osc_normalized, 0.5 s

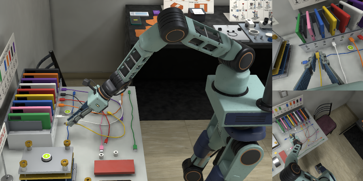R 680 3 92, 71 0 -70, 1 -100 0, 15. Base. Camera 532 1285 1041, -8 -84 -53, -100 7 4

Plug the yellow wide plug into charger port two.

[0.139, 0.010, -0.163, 0.000, 0.000, 0.000, 1.00, 0.000, 0.000, 0.000]
